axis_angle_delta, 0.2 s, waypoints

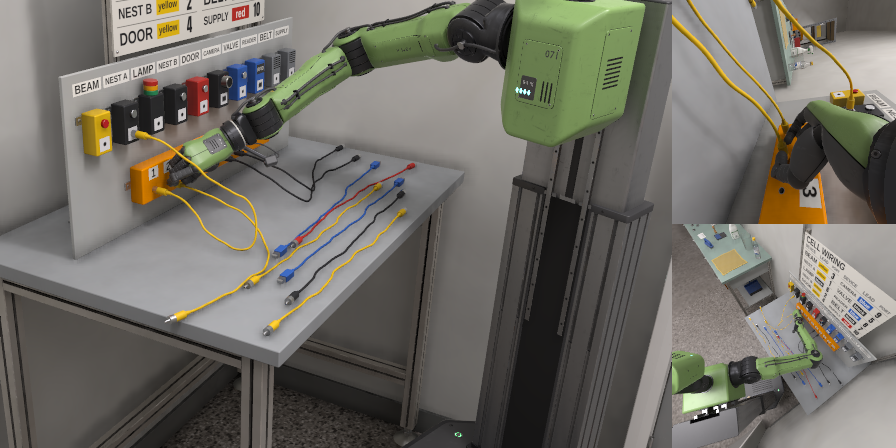R 488 -573 84, 37 -62 -69, 92 35 18, 7, tips 20 31 106, 18 62 108, 7 45 63, -10 43 55. Base. Camera 1352 712 676, -66 -63 -40, -71 70 6

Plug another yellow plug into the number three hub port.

position: -0.9 1.6 1.2; rotation: -0.41 0.88 -0.24 3.9; gripper: 0.7; thumb: -0.1 0.0 0.0; index: 0.0 0.0 0.0; middle: 0.0 -0.2 0.5; ring: 0.0 -0.1 0.4
base: 0.0 0.0 0.0
